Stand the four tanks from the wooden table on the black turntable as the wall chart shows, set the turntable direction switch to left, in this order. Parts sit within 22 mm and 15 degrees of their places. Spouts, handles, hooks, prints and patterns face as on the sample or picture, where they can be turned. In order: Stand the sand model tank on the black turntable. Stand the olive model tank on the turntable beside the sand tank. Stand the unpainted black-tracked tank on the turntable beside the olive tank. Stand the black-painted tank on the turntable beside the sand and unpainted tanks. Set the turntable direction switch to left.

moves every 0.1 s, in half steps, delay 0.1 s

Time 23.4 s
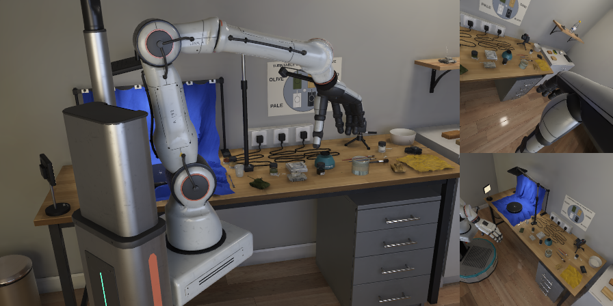C520 R572603567501600500565499576136t521485675i530648677m506649678r482650673l460647646e457523508

hold
B501499501
B503495504
B506490507
B509485511
R502500499 B511480514
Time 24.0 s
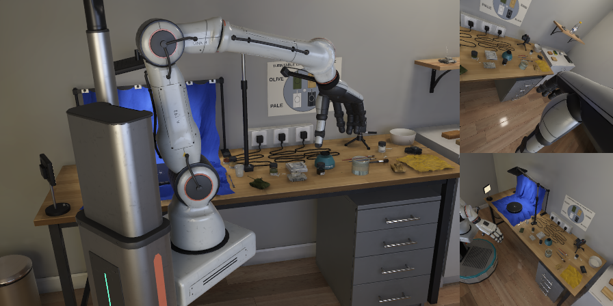C520 R575603569501600500564499577136t521484675i530648677m506649678r482650673l460647646e461523507

B514475518
B517470521
B521466525
B523462527
B525458531
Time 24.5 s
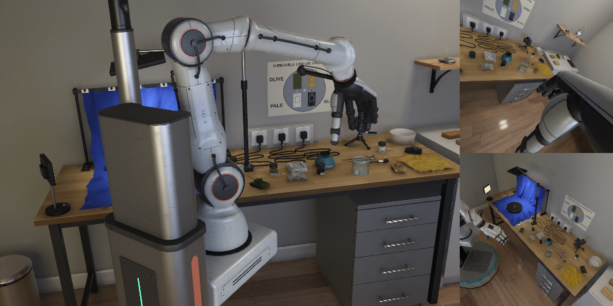C520 R588603575501600500557499582136t521484675i530648677m506649678r482650673l460647646e480523504

B527455533
B530452535
B532449538
B534446541
B534444542
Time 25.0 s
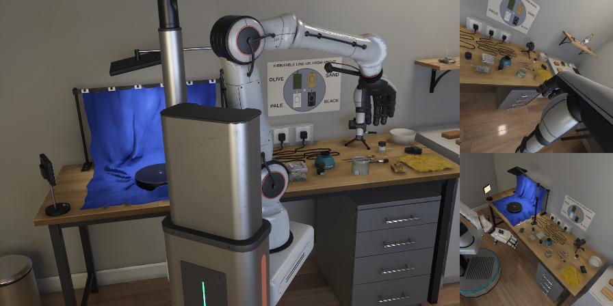C520 R606603587501600500546499589136t521484675i530648677m506649678r482650673l460647646e504523503

B535442542
B537440544
B539439545
B539438546
B539438546
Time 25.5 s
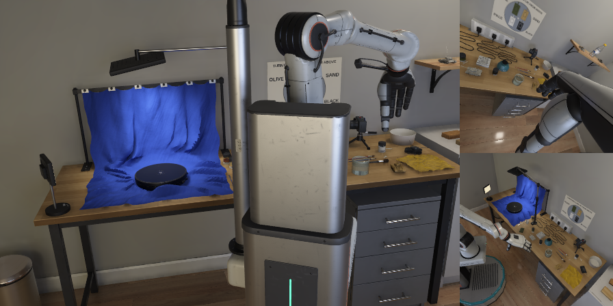C520 R630603608501600500529500596136t521484675i530648677m506649678r482650673l460647646e548523507

B538438546
B539438546
B539438546
B538439545
B537441544
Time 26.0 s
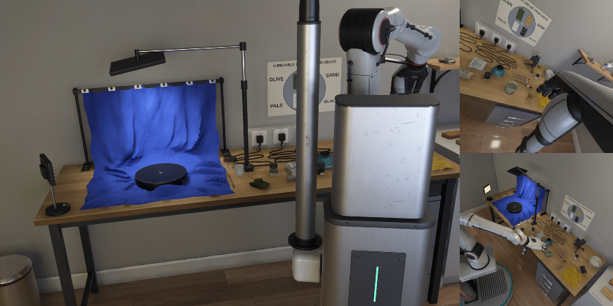C520 R647603629501600500514500599136t521484675i530648677m506649678r482650673l460647646e578523515

B535443542
B534445541
B532447539
B531450537
B529453534
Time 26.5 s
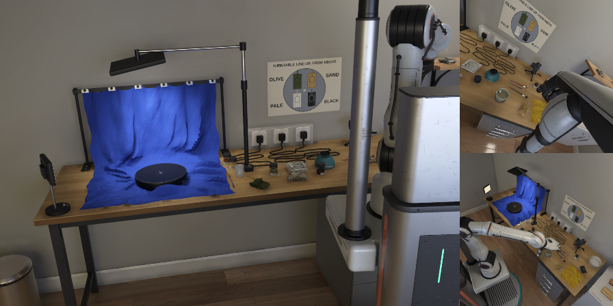C520 R661603654501600500497500600136t521484675i530648677m506649678r482650673l460647646e615523533

B526457532
B524460530
B521465526
B518469522
B516473520
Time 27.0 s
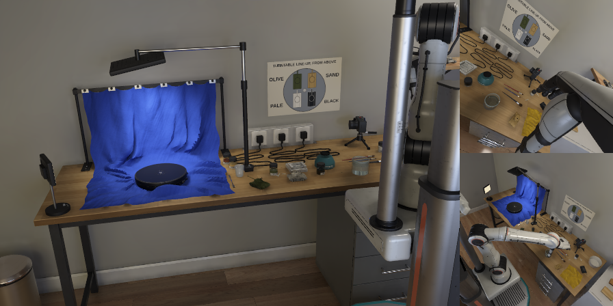C520 R667603671500600500486500599136t521484675i530648677m506649678r482650673l460647646e635523546

B513477517
B510483513
B507488509
B505493505
hold
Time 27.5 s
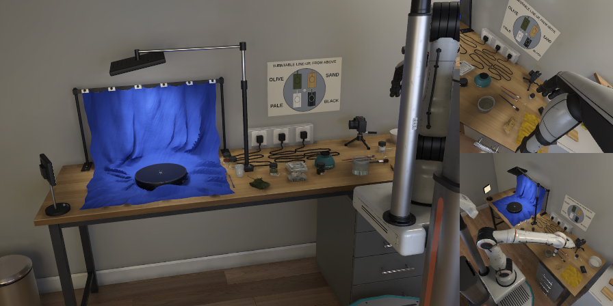C520 R669603678500600500482500598136t521484675i530648677m506649678r482650673l460647646e643523552

hold
hold
hold
hold
R501512504500490500500t500503501i500497501m500497500r500497500l500498501
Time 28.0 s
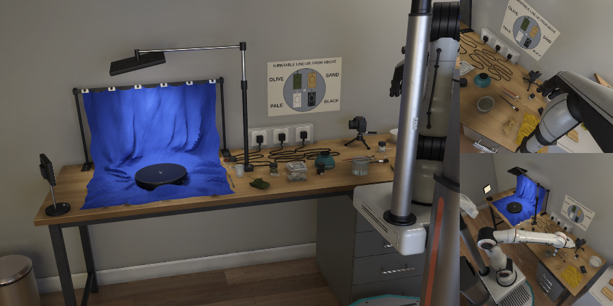C520 R669603678501600501482500598136t521484675i530648677m506649678r482650673l460647646e643523552

R502526508500480500500t500508501i500492501m500491500r500491500l500494503
R504540511500472500500t500512501i500489501m500488500r500488500l500492504
R506548513500468500500t500512500i500489500m500488500r500488500
R506552513501466502500t500511500i500490500m500488500r500488500
R505550515501464502500t500512500i500489500m500488500r500488500l500496502
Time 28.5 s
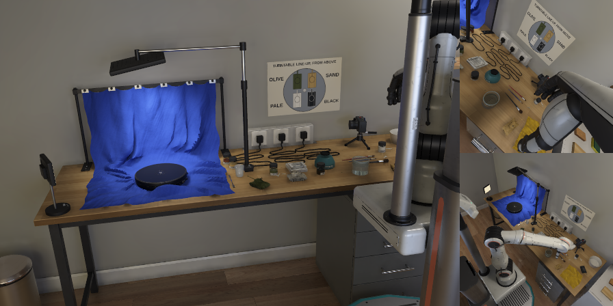C520 R670614681501600500457500590111t521501677i530633678m506633678r482633673l460639650e648522563

R504550513500464500500t500513500i500489500m500488500r500488500
R506552513500464500500t500512500i500490500m500488500r500488500l501495502
R506552513501464502500t500511500i500489500m500488500r500488500l501494503
R506550513501466502500t500510500i500489500m500490500r500495500l501493503
R506550513500466500500t500502500i500496500m500495500r500495500l500489502
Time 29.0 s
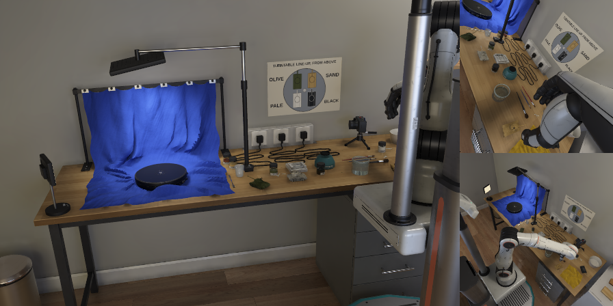C520 R672629685500600500429500570073t521519677i530614678m506613678r482615673l461630654e656524581

R504550513500464500500t500502500i500496500m500497500l500489501
R504552513500464500500t500498500i500499500m500499500r500497500l500488500
R506552513500464500500t500505500i500496500m500498500
R506550513500464500500t500501500i500499500m500499500l500499500
R504550513500466500500t500503500i500497500l500499500
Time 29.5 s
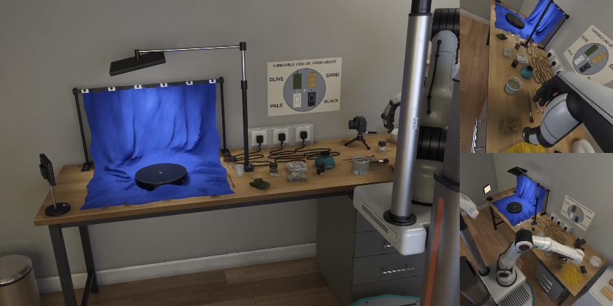C520 R673643689500600500409500541066t521522677i530610678m506610678r482612673l461615655e665531598

R504550513500466500500t500501500i500501500m500501500
R504550511500466500500i500501500
R504544511500468500500
R503538510500472500500
R504528507500480500500
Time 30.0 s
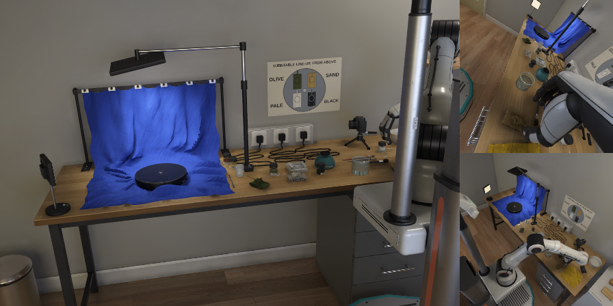C520 R674656693500600500401500511066t521523677i530611678m506611678r482612673l461614655e671540613

R503518503500488500500
R501508502500494500500
hold
hold
hold
hold
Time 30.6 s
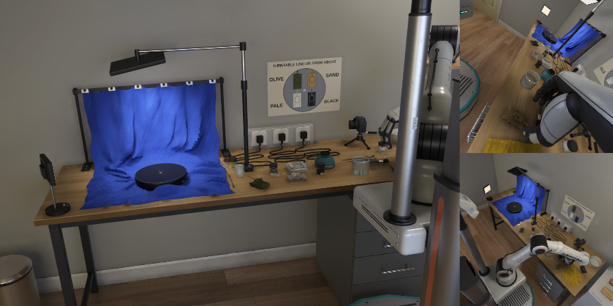C520 R675659694500600500400500505066t521523677i530611678m506611678r482612673l461614655e672543616

hold
R499496496
hold
R499496496
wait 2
R498520486
R493544473
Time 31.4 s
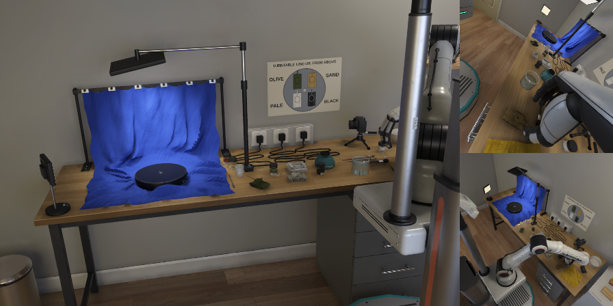C520 R674659693500600500400500505066t521523677i530611678m506611678r482612673l461614655e672543616

R493564471500498500500
R495572478
R496568489
R498556494
R499540498
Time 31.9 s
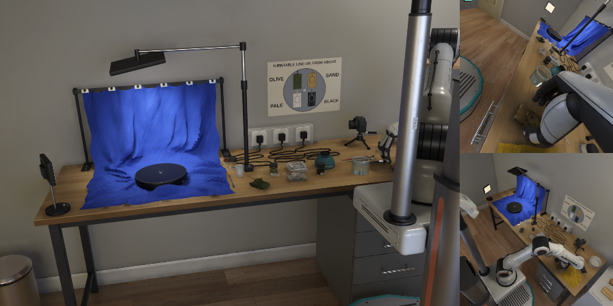C520 R673675688500600499400500504066t521523677i530611678m506611678r482612673l461614655e673546619

R499528498
R499514498
hold
hold
Rt500503500i500496500m500497500r500497500l500497500
Rt500508500i500491500m500492500r500492500l500492500
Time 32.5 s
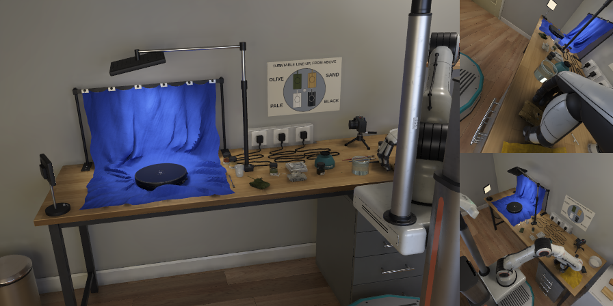C520 R673682688500600500400500504066t521523677i530610678m506611678r482611673l461614655e675549622

Rt500512500i500487500m500488500r500488500l500488500
Rt500511500i500488500m500488500r500488500l500488500
Rt500509500i500493500m500495500r500495500l500495500
Rt500499500i500498500r500495500l500496500
Rt500503499i500496499r500494500l500495500
